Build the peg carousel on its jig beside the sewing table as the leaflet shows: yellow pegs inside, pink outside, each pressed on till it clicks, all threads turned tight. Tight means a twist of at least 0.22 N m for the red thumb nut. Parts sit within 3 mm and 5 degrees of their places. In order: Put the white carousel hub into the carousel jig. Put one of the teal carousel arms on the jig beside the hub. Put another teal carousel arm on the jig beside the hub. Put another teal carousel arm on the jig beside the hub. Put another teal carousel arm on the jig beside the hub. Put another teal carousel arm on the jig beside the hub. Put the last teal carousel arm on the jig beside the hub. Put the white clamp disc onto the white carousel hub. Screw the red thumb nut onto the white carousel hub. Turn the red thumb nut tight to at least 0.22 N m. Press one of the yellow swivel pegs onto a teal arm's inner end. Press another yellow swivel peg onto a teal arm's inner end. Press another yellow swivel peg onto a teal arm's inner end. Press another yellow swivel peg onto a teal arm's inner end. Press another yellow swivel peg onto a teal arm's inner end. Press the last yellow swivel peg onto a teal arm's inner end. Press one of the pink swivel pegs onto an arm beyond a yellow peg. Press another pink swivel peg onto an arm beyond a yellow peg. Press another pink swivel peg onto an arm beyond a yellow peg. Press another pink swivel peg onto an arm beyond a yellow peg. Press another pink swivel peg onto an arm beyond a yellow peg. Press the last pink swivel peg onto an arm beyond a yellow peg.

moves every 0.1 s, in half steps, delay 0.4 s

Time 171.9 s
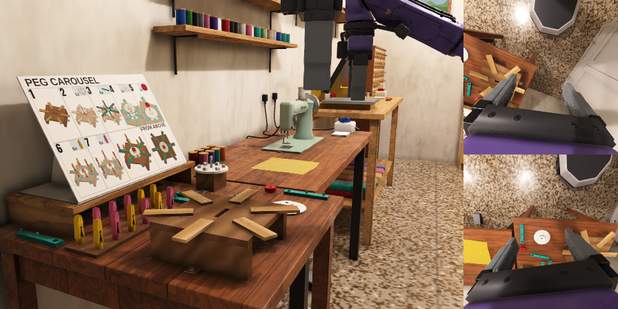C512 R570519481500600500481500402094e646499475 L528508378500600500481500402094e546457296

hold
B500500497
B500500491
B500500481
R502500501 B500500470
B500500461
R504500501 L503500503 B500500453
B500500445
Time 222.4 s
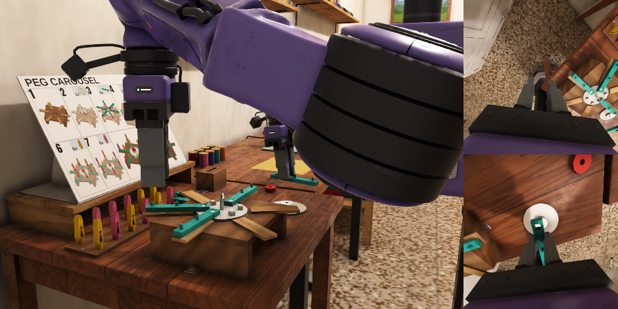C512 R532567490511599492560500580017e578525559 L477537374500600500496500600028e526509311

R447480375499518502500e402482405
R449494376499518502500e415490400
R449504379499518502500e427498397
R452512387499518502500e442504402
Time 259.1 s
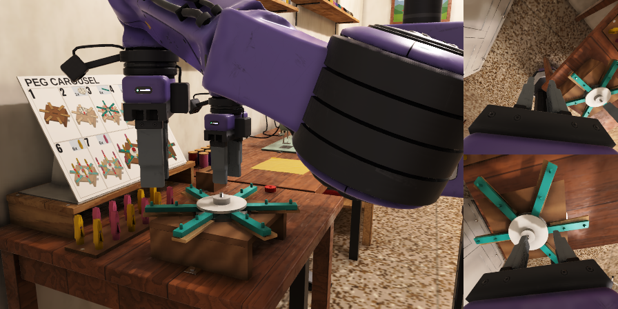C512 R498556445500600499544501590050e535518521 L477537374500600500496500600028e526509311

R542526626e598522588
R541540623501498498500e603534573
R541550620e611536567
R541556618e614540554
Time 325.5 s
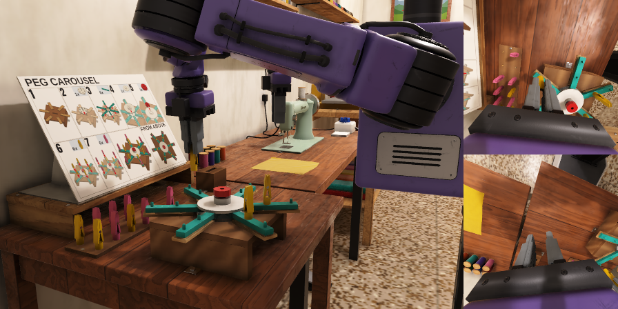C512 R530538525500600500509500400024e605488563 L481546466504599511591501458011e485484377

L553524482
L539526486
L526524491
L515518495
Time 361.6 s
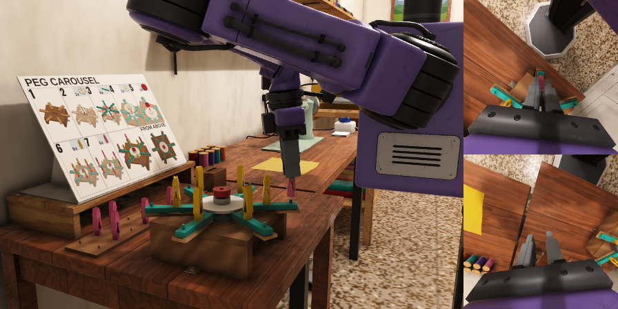C512 R530538525500600500509500400024e605489563 L529553440511599501509500400011e487482365

L500514500
L500516500
L500518500
L500520500
L500520500
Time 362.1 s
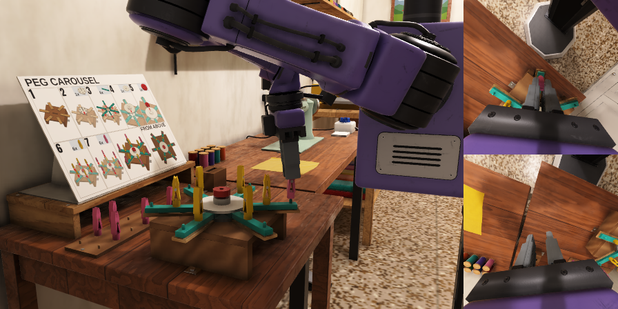C512 R530538525500600500509500400024e605489563 L529554440512599501509500400011e487483366

hold
L500508500
L500500500
L500490500
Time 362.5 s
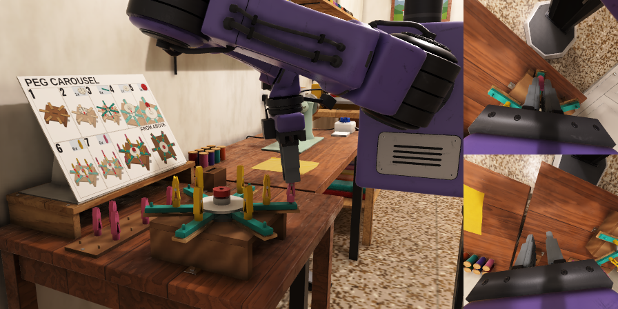C512 R530538524500600500509500400024e605488563 L529556440511599501509500400011e487483366

hold
L501490498
L501494498
hold
hold
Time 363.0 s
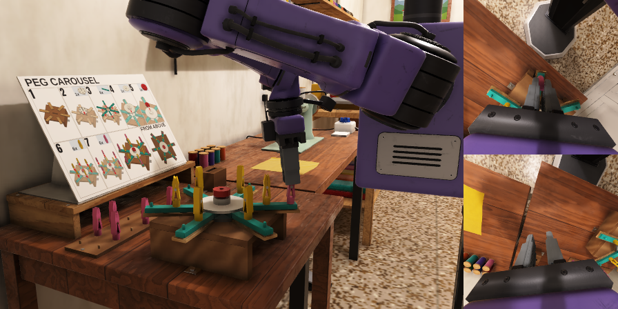C512 R530538525500600500509500400024e605489563 L529556440511599501509500400011e487484366

hold
L500504500
L502508501
L502508501
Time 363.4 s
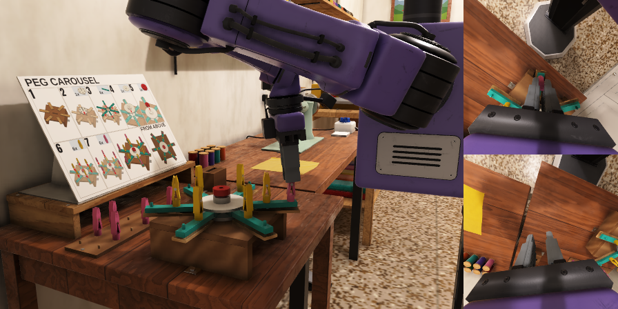C512 R530538525500600500509500400024e605489563 L529555440511599501509500400011e487483366

L502504501501500498513
hold
L501500498
L501500498500500500500
L500496500
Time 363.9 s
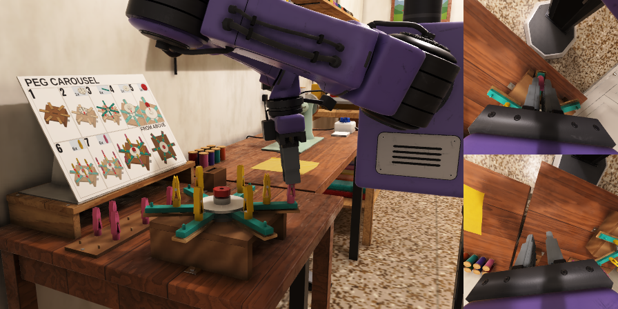C512 R530538525500600500509500400024e605488563 L530556440511599501509500400011e487483366

L500476500
L496454502
L484446510499492502500
L468450522499482502500
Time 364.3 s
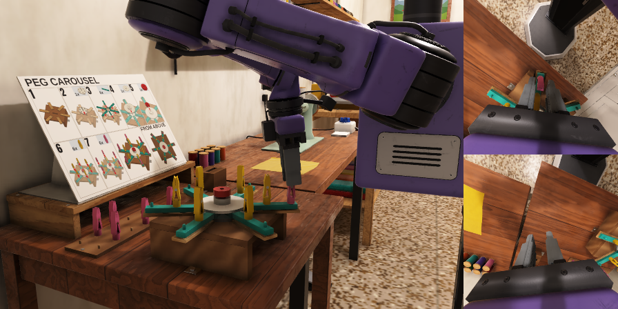C512 R530538525500600500509500400024e605489563 L530556440512599502509501400024e487484366

L442458540500472503500
L420464553499466504500
L404472562499462504500
L397478567499458504500
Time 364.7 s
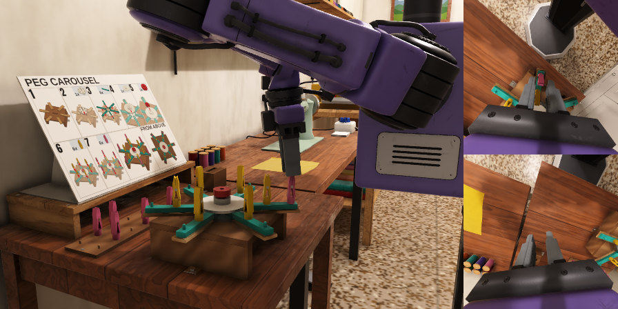C512 R530538525500600500509500400024e605489563 L529550441512599502510501400024e488481365

L394492570499458504500
L392506570498456506500
L393526569498456506500
L396540566498456506500
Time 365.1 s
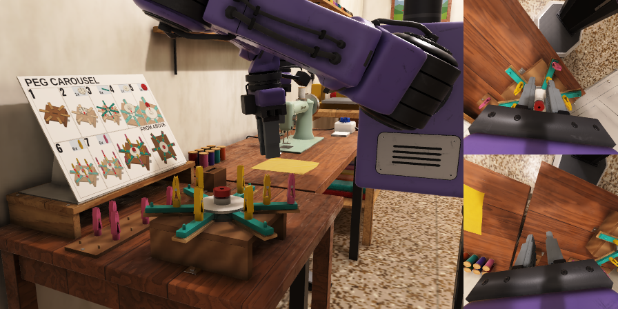C512 R530538525500600500509500400024e605488563 L517544449509600503527500404024e488478367

L398552565498458506500
L401558562498458506500
L404564562498456506500
L405564561498456506500
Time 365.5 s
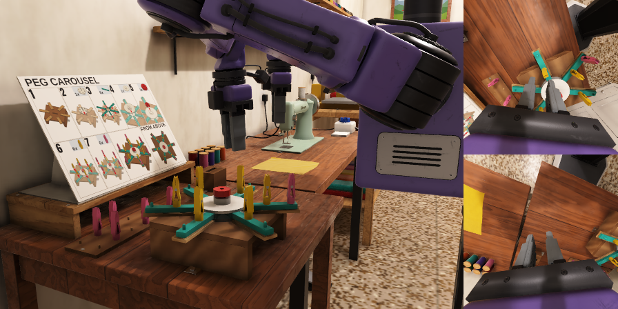C512 R530538525500600500509500400024e605488563 L499544461507600503551499414024e488478376

L409564559498458506500
L416560554498462506500
L428556546499466504500
L439550537499472504500
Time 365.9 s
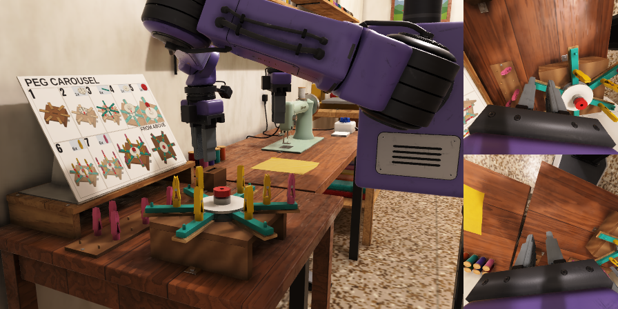C512 R530538525500600500509500400024e605488563 L483553471504600502571499429024e486484388

L454544529500478503500
L466538521500486503500
L481526513
hold
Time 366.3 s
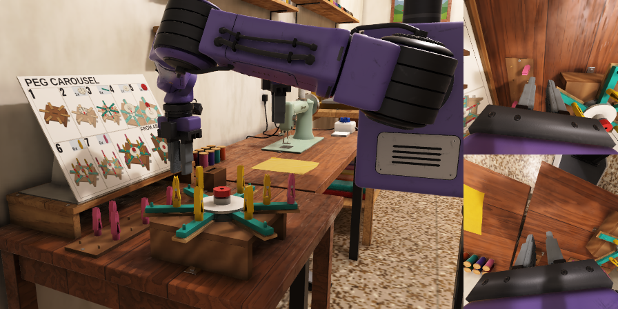C512 R530538525500600500509500400024e605488563 L468563481501600501585499447024e487491401

L497506503
hold
hold
hold
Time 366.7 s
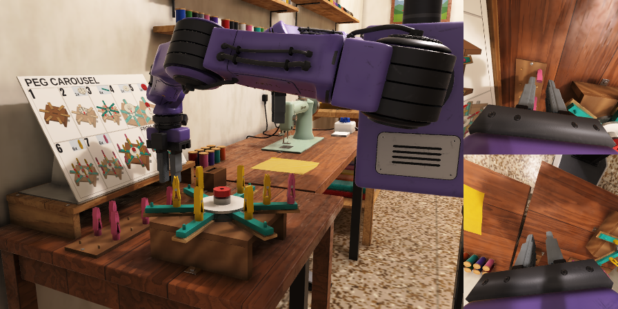C512 R530538525500600500509500400024e605488563 L461569485500600500590500457024e489497407

L500516500
L500530497
L500536497497500500500
L500532497
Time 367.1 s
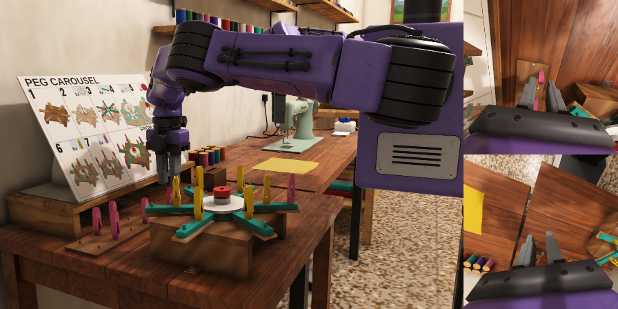C512 R530538525500600500509500400024e605489563 L461570485500600500590500457024e489497408

L500522500
L500512500500500500476
hold
L500504500
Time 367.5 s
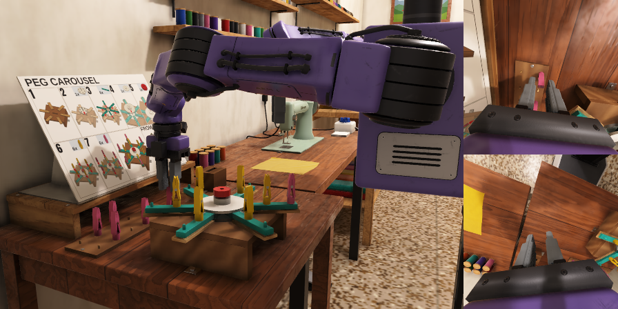C512 R530538525500600500509500400024e605489563 L461574485500600500590500457024e489499408

hold
L500502500
L500494500
L500484500
L500462500
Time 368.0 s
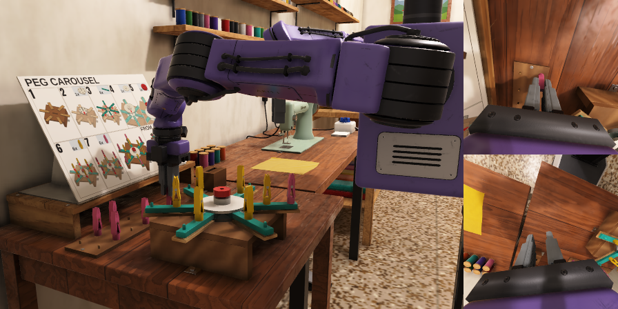C512 R530538525500600500509500400024e605488563 L461577485500600499590500457011e489501409

L504444498
L526434491
L550432482
L577432472500498500500
L598432463
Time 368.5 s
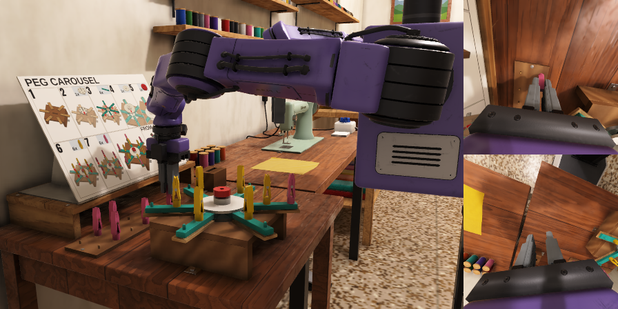C512 R530538525500600500509500400024e605489563 L461575485500600499590500457011e489500409

L612436459
L618444459
L613456461
L608468461
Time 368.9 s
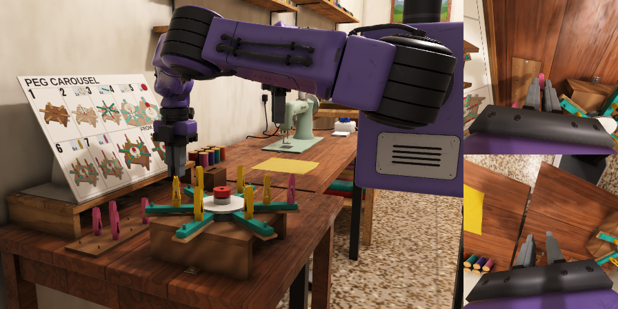C512 R530538525500600500509500400024e605489563 L468563483499600500590501457011e488492403

L600482465498498499500
L588492468
L577500472
L565504477
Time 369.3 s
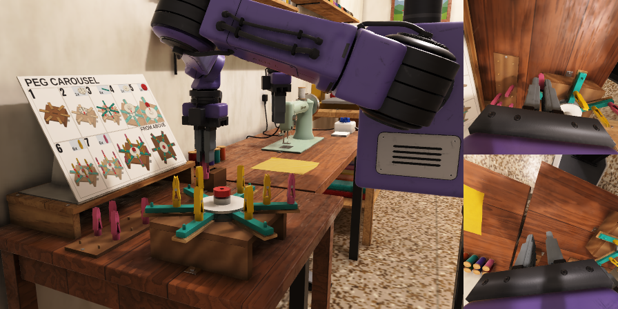C512 R530538525500600500509500400024e605489563 L486553476499600500590501457011e488483394

L550508482
L537512487
L522510493
L511506496
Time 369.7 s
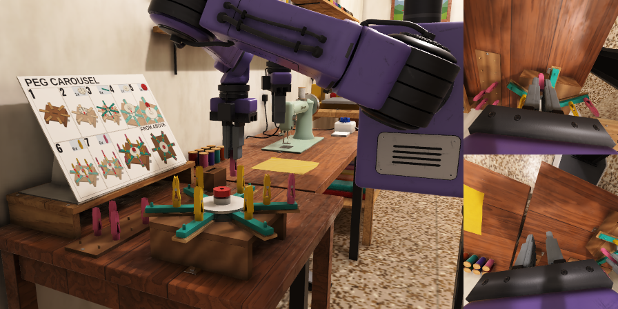C512 R530538525500600500509500400024e605489563 L502551471499600500591501458011e488480390

hold
hold
hold
L500506500
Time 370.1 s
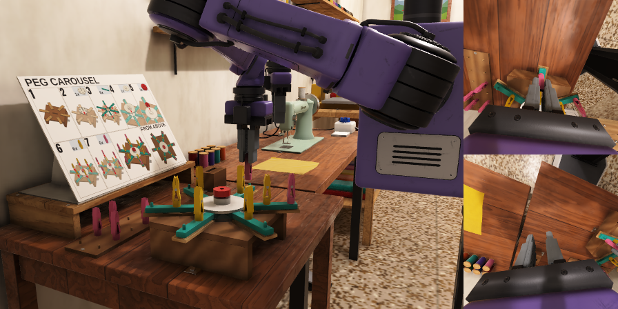C512 R530538525500600500509500400024e605489563 L509552468499600500591501458011e488480389

L500512500
L500514500
L500516497
L500516497
L500520497
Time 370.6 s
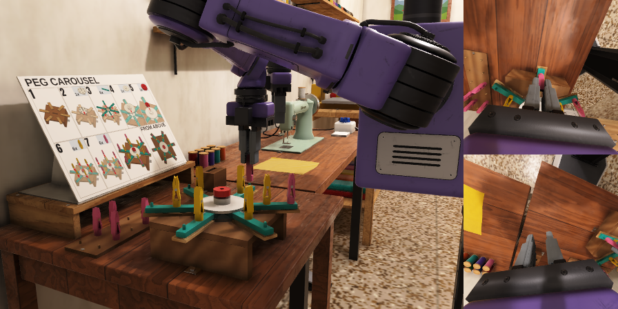C512 R530538525500600500509500400024e605489563 L510553468499600500591500458011e488481389

L500520500
L500522500
hold
L498510499
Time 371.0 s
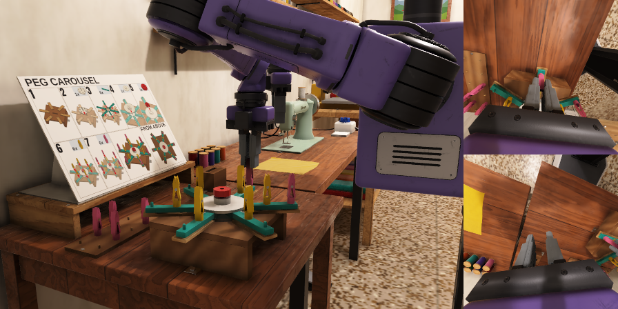C512 R530538525500600500509500400024e605488563 L510555468499600500591501458011e487482389

L498500499
L500492497
L500490497
hold
hold
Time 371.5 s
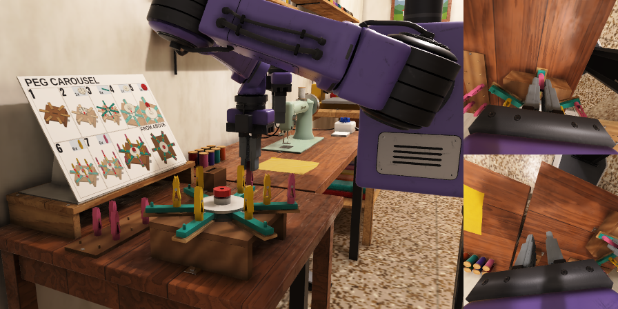C512 R530538524500600500509500400024e605489563 L510557468499600500591501458011e487482390

hold
hold
hold
L500504500
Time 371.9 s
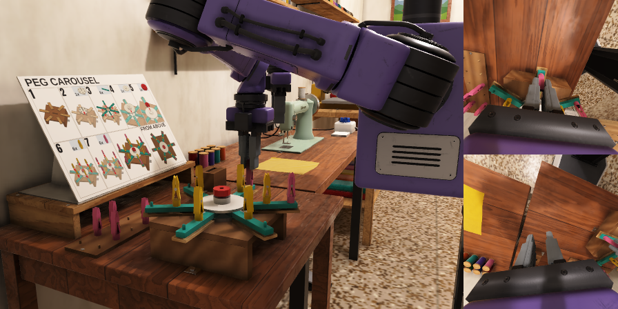C512 R530538525500600500509500400024e605489563 L509556468499600500591500458011e487482389

L502508501
L502508501
L500504500500500500513
hold
hold
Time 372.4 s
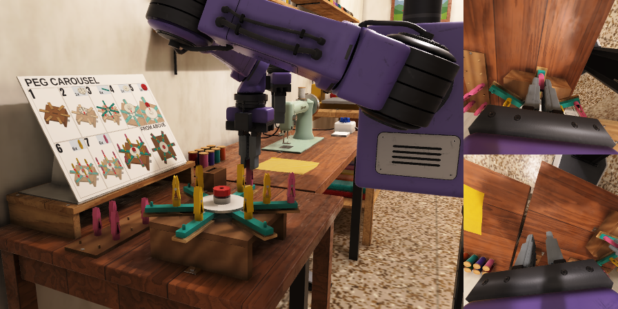C512 R530538525500600500509500400024e605488563 L509556468499600500591500458011e487482389

L500500500
L500496500
L500476500
L497454500
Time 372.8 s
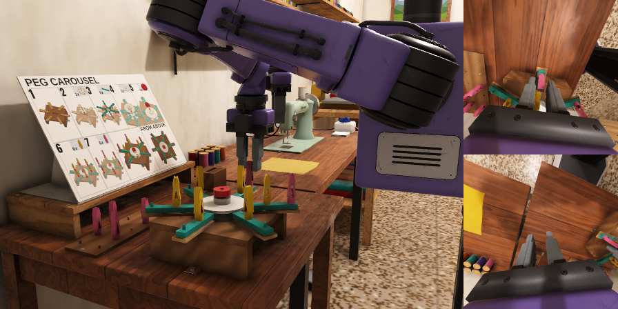C512 R530538525500600500509500400024e605488563 L510557468499600500591500458024e487482390

L483442498497500500500
L463446497493500502500
L433452495488500505500
L407460491486500507500
L387476490483500507500
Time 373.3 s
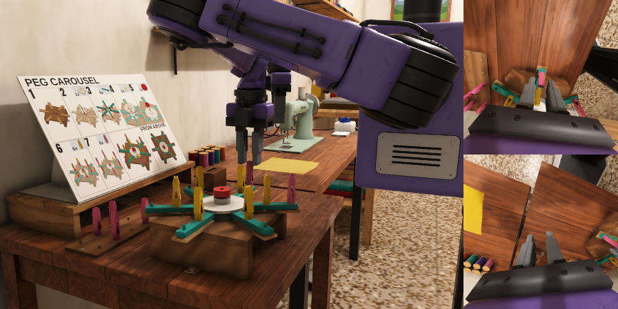C512 R530538525500600500509500400024e605489563 L509552468499600500591500458024e488481389

L379494487482500508500
L376522488481500510500
L380544489481502510500
L386562488481502510500
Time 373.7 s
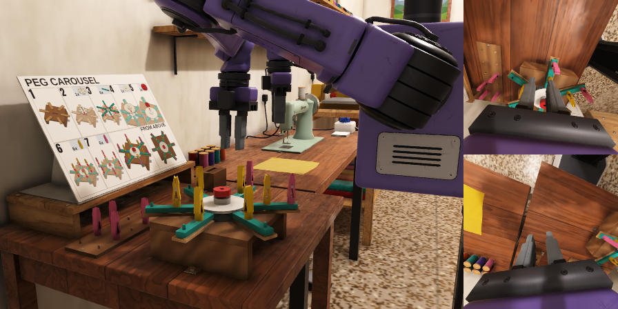C512 R530538525500600500509500400024e605489563 L498544467497600493591500458024e490476389

L390572489481502510500
L399576489484502510500
L406574490484502510500
L420568492486502509500
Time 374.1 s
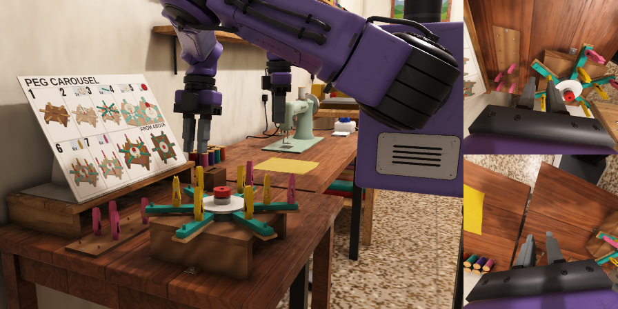C512 R530538525500600500509500400024e605488563 L477548465492598482591499458024e491475392

L431560494488500508500
L449552495492500506500
L463544497
L479530497497502503500
